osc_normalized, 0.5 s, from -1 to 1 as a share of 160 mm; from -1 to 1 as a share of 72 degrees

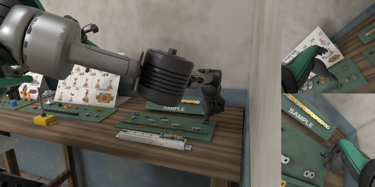R 598 -483 22, 0 0 -100, 100 -1 0, 6, tips 18 32 107, 18 63 108, 7 43 74, -10 40 66, -22 39 59. L 589 24 223, 0 0 -100, -100 0 0, 96, tips 15 12 123, 21 -106 124, 4 -106 125, -13 -107 122, -28 -104 102. Base. Camera -210 -598 370, 86 43 -28, 43 -90 -6

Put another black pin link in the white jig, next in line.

[0.004, 0.059, -0.115, 0.000, 0.000, 0.000, 0.87, 0.000, 0.000, 0.000, 0.000, 0.000, 0.000, 0.000, 0.000, 0.000, 0.000, 0.000, 0.000, 0.000, 0.000, 0.000, 0.000, 0.000, 0.000, 0.000, 0.000, 0.000, -1.00, 0.000, 0.000, 0.000, 0.000, 0.000, 0.000, 0.000, 0.000, 0.000, 0.000, 0.000, 0.000, 0.000, 0.000, 0.000, 0.000, 0.000, 0.000]
